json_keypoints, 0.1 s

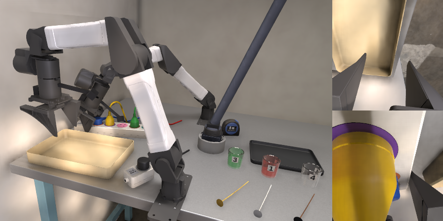R 489 53 18, 49 14 -86, -24 97 2, 62. L 396 295 133, 5 -1 -100, 4 100 0, 75. Camera -68 803 424, 28 -90 -34, -95 -31 4
{"right": {"points": [429.7, 35.5, 120.6, 498.7, 13.0, 16.6, 478.8, 92.5, 18.5]}, "left": {"points": [389.8, 295.9, 253.3, 397.5, 342.7, 133.2, 393.7, 247.7, 133.6]}}

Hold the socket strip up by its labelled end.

{"right": {"points": [430.8, 36.2, 121.0, 498.1, 18.2, 16.9, 480.6, 88.0, 18.4]}, "left": {"points": [372.7, 280.8, 256.6, 390.8, 318.6, 136.1, 379.3, 232.6, 138.7]}}
